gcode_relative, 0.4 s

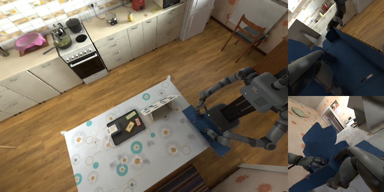R 483 -125 54, 13 97 -22, 99 -13 0, 62, tips 17 7 124, 27 85 124, 6 86 125, -16 86 121. L 568 91 18, 8 1 -100, -12 99 0, 96, tips 17 13 122, 29 -106 123, 6 -107 125, -18 -107 121. Base. Camera 1182 35 1403, -13 -43 -89, -90 42 -7

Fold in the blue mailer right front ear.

T1 G91 G1 X-14.2 Y43.1 Z0.6 A0.2 B0.2 C3.1 S62.6
T1 M100 (index) 0.0 0.8 1.0
T2 M100 (middle) 0.0 0.0 -0.9
